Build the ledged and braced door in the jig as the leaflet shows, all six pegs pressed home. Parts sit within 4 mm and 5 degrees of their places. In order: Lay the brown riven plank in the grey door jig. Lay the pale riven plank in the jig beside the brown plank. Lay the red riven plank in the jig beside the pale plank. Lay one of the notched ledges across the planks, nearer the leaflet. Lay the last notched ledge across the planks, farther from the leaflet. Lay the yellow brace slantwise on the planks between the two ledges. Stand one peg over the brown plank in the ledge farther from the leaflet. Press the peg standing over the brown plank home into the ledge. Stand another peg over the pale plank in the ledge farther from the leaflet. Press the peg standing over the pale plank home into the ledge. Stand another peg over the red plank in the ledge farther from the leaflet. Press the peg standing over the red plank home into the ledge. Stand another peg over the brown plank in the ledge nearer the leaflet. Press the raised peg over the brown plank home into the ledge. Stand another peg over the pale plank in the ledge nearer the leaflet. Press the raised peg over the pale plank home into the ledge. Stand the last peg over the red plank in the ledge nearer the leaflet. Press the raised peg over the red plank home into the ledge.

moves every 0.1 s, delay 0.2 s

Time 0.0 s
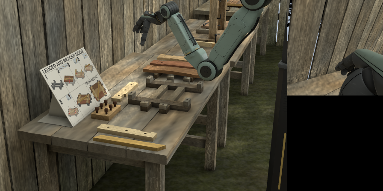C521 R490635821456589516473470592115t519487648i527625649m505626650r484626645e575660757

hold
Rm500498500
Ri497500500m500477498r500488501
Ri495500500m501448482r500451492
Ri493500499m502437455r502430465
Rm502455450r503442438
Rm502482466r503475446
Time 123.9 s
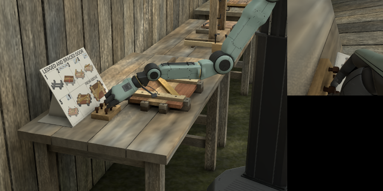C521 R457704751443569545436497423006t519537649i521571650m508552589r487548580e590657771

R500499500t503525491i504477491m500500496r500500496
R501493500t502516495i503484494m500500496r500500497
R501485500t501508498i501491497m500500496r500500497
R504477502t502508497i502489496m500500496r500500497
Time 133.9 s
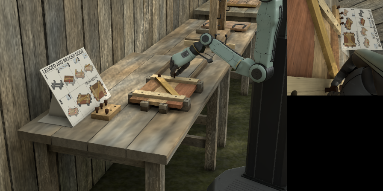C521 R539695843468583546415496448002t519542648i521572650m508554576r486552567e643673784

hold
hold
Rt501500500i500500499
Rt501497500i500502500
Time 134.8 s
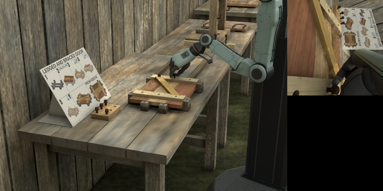C521 R539696843469583546415497448014t519534648i520580650m508553579r486549572e643673784

R500499500m499500503r500500503
R500498500m499500503r500500502
R500495500
R500490500m500500503
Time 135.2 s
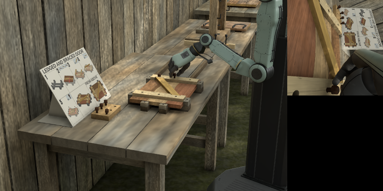C521 R539695843469583546415497448015t519533648i520580650m508552586r487548579e643673784

R500486500
R498485499
R496487496
R491492493
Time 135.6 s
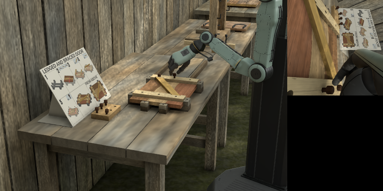C521 R539690843469583546415497448015t519533648i520580650m508552589r487548579e642673785

R488498492
R490502493
R494504495
R498506498
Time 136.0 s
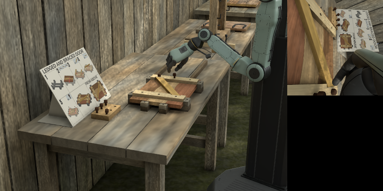C521 R535688840469583546415497448015t519533648i520580650m508552589r486548579e640673786

R500508500
R500510499t501500501
R500513499
R500514499t507500501
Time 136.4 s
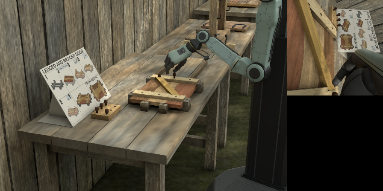C521 R534690839469583546415497448015t514532648i520580650m508552589r486548579e641673786

R500515498t509500501
R500517498t512501501
R501517499t514501501
R501513499t515501501
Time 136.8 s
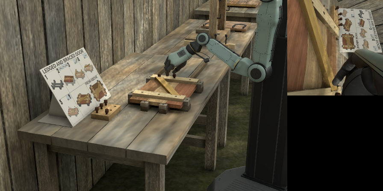C521 R534694838469582547415497448015t511532648i520580650m508552589r486548579e642673785

Rt517501501
Rt519500501
Rt521500501
R500511500t523500501
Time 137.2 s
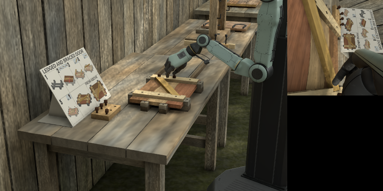C521 R534694838469582548415498448014t511533648i520580650m508552589r486548579e642673784

R500505500t524501501
R500496499t524501501
R499483497t522501500
R496471494498500501500
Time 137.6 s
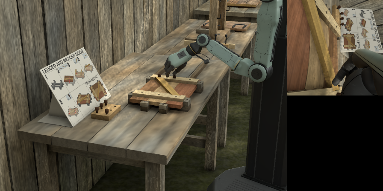C521 R534693839469582548415498448014t518533649i520580650m508552589r486548579e641673785

R484468486500498502500t495500500
R472477477501497501500t486499500
R465490472502496501500t485499500
R462500468502496502500
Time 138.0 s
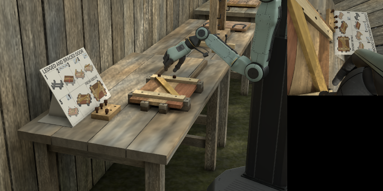C521 R529681834467582546416497446014t532534649i520580650m508552589r486548579e635672788

R462505467502496503500t496500500
R462506467502495503500
R462506468502495502500
R462506469502495502500
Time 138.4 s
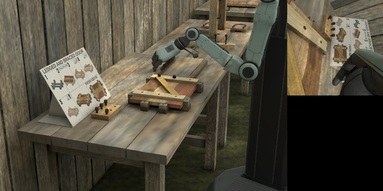C521 R510682818462580547420497441014t520533649i520580650m508552589r486548579e627671789

R462507468502495503500
R462506468502496503500
R462506468502496503500
R462506468502495502500
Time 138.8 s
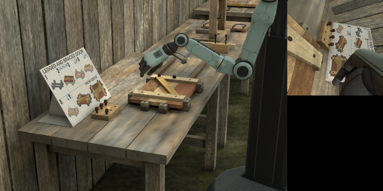C521 R495684805457577547423497436014t520533649i520580650m508552589r486548579e617669787

R462506468502495502500
R462506468502495503500
R462507468502495503500
R462506468502495503500
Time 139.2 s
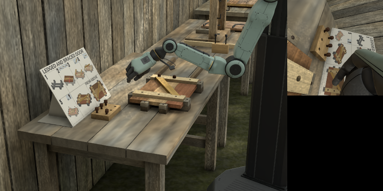C521 R477686791453574547427497431014t520533649i520580650m508552589r486548579e605665784

R462506468501495503500
R463508469501495503500
R467512473502496503500
R473516477501496502500
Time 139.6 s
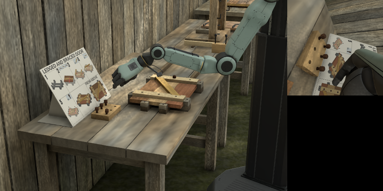C521 R458689774446571546433497426014t520533649i520580650m508552589r486548579e592658779

R483517485
R491515493500499501500
R497509499
hold
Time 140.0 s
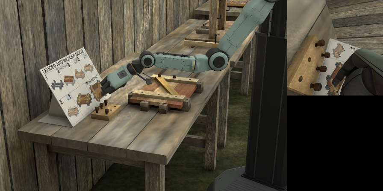C521 R450695767444569545435497424014t520533649i520580650m508552589r486548579e584653776

hold
hold
hold
R500506501
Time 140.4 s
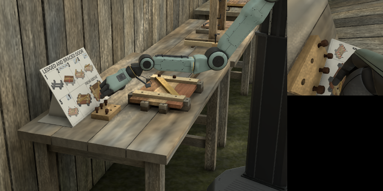C521 R450697767443569545436496424014t520533649i520580650m508552589r486548579e585653776

R500512502
R500513502
R500511501
R500510500
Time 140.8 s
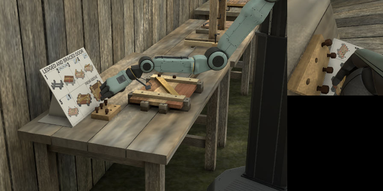C521 R449701767443569545436496424014t520533649i520580650m508552589r486548579e584653777

R500507500t500501500i500498500
R500505500t500505500i501495500
R500503500i501495500
Rt500504500i501495500
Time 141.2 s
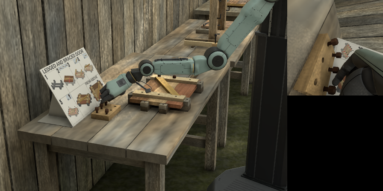C521 R449704767443569545436496424012t520534649i521578650m508552589r486548579e584653777

Rt500504500i500495500
Rt500504500i500495500
Rt500501500i500498500
Rt501509497i502490496m500500498r500500499
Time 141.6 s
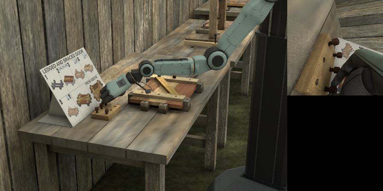C521 R449705767443569545436496424005t520539649i521573651m508552589r486548579e584653777

Rt501518494i503481493m500500496r500500496
Rt502525491i504476490
Rm500500496r500500496
Rt503524491m500500496r500500497
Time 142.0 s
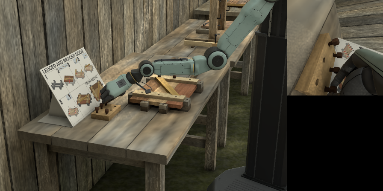C521 R449705767443569545436496424003t519540648i521571650m508553586r487548576e584653777

Rm500500496r500500497
Rt502518494i503481493m500500496r500501497
Rt502512497i502487496m500500496r500501497
Rt502510497i502490497r500501497
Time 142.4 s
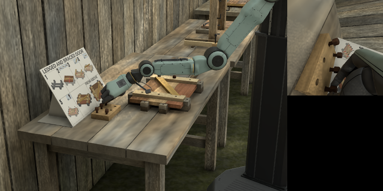C521 R449705767443569545436496424003t519541648i521571650m508553581r487549572e584653777

Rm500500497r500501497
Rm500501497
Rr500501498
Rt501510497r500502499
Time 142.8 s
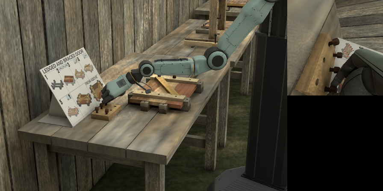C521 R449705767443569545436496424004t520540648i522572650m508554576r486550568e584653777

Rt500505499i500495499r500501500
Rt501500500i500501500m500499501r500499501
Rt500499500
hold
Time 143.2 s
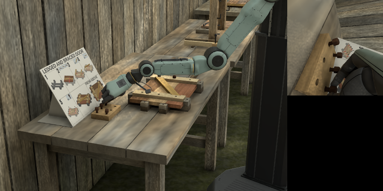C521 R449705767443569545436496424005t520539648i521573650m508554576r486551568e584653777

Rt500499500i500500499
Rt500499500i500501500
Rt500496500i499505500
hold
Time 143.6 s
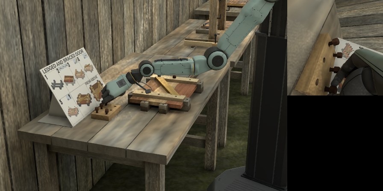C521 R449705767443569545436496424007t520537648i522574650m508553577r486550568e584653777

Rm500500502r500499504
Rm500497505r500499506
Rm500499508r500499507
Rm500500506r500499506
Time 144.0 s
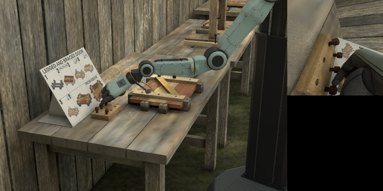C521 R449705767443569545436496424012t520534648i521579650m508552579r487549572e584653777

R501499499m500500504r500499505
Rm500500503r500500503
R501499499m500500503
hold
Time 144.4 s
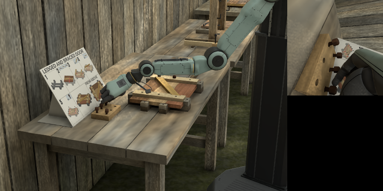C521 R450704767443569545436496424012t520534648i521579650m508551586r487548579e584653776

Rm500501502
hold
Rm500501502
hold
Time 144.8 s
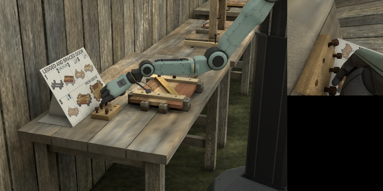C521 R450704767443569545436496424013t520534648i521579650m508552589r487548579e584653776

hold
R501500500t500503500i500497500
Rt500504500i500496500
Rt500504500i500496500
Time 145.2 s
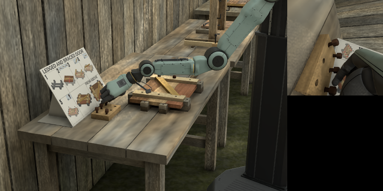C521 R450704767443569545436496424012t520534648i521578650m508552590r487548579e584653776

Rt500504500i501495500
Rt500504500i501495500
Rt500499500i500499500
Rt500504499i500496499m500500499
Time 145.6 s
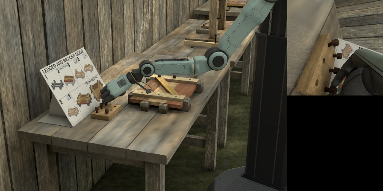C521 R450704767443569545436496424005t520539649i521573651m508552590r487548579e585653776

Rt501509497i501491497m500499496r500500497
Rt501513496i502488496r500500496
Rm500500496
Rt501512497i502488496m500500496r500500497
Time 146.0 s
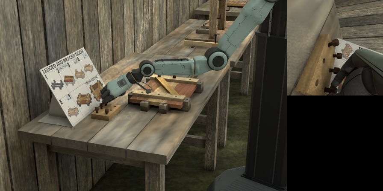C521 R450704767443569545436496424003t520540648i521572650m508552586r487549576e585653776

Rm500500496r500500497
Rm500500496r500500497
Rm500500496r500501497
hold
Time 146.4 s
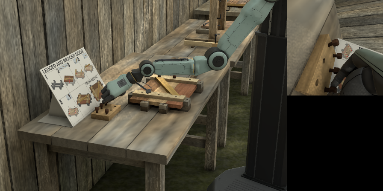C521 R450704767443569545436496424003t520540648i521572650m508552582r487549573e585653776

Rm500500496r500501497
hold
Rm500501498r500501497
hold
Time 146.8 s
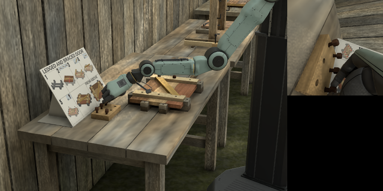C521 R450704767443569545436496424003t520540648i521572650m509552577r487550569e585653776

R500497500m500502499r500502499
R500494500
R500490500
R501486500
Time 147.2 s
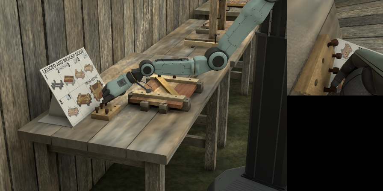C521 R450703767443569545436496424004t520540648i521572650m509554576r487552568e585654776

R501484500
R501484500
R507482504500503500500
R516479510500506500500
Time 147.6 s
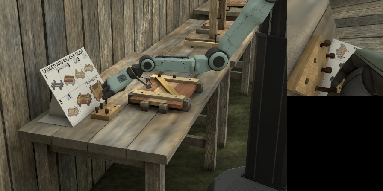C521 R450696767443569545436496424004t520540648i521572650m509554576r487552568e585654777

R527480515500510500500
R536484520501514500500
R541489524501516500500
R542493525500516500500
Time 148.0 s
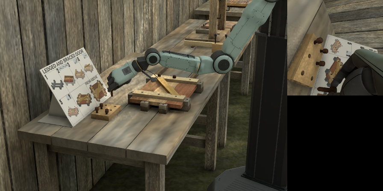C521 R464687775451569554423496436004t520540648i521572650m509554576r486552568e595660777

R542495525500516500500
R542497525501517499500
R543498525501517499500
R542498525501517500500
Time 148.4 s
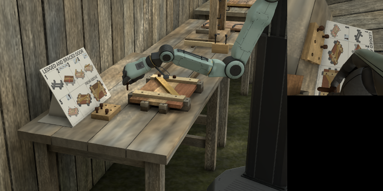C521 R481686786464569562412496453004t520540648i521572650m509554576r486552568e609667778

R542498526501517500500
R542499526501517499500
R542499526501517499500
R542498526501517499500
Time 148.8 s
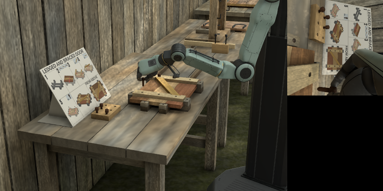C521 R500685798480569569403496476004t520540648i521572650m509554576r487552568e621670780

R542498526501517499500
R542499526501517499500
R542499527500517499500
R542498527500517499500
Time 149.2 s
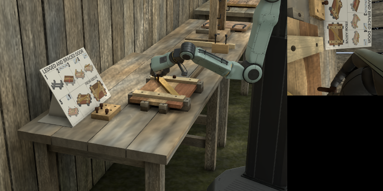C521 R520684810498569572400496501004t520540648i521572650m509554576r486552568e631672781

R542499527501517499500
R542500527501517499500
R542500527501517499500
R541501526501516499500
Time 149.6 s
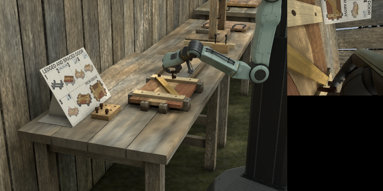C521 R539683822516569570404496526004t520540648i521572650m509554576r487552568e640673783

R537503524501515499500
R531505520500513500500
R520509514500508500500
R510511507501504499500t502512497
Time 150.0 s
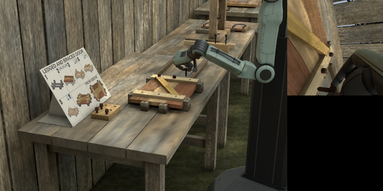C521 R556684832531570565412496546004t520540648i521572650m509554576r486552568e647673783

R504508502501502499500
hold
R500501500
hold
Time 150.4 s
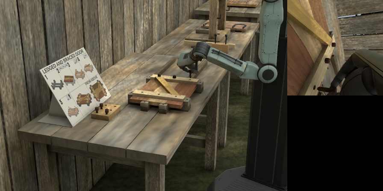C521 R559687834534569564413496550004t520540648i521572650m509554576r487552568e649673783

hold
R499501500
R499503500500500501500
R500505501
R500505501
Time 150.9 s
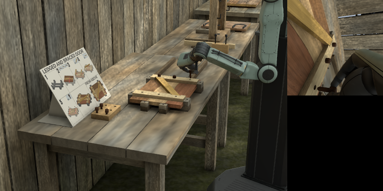C521 R559688834534569564413496550004t520540648i521572650m509554576r487552568e649673783

R500506500
R500507499
R500507499
R500506500
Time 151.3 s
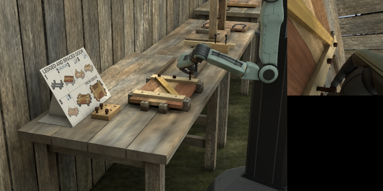C521 R559690834533569564413496550004t520540649i521572650m509554576r486552568e650673783

R500506500
R500507500
R500507500
R501507500t503510497i501491497
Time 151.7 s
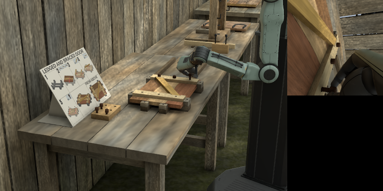C521 R559693834533569564413495550004t519540648i521572650m509554576r487552568e651673783

Rt501502499i500498499
Rt499497501i500503501
Rt498493502i499507502
Ri499506501
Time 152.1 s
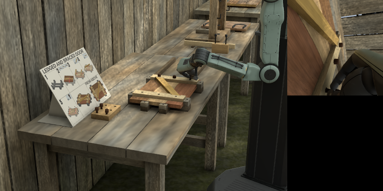C521 R559695834533569564413496550000t521545647i522566648m509554576r487552568e651673783

Rt499495500i499505500m500500502r500499503
Rt500493500i499507500m500498508r500497507
Rm500499505r500497508
Rm499499508r500498507
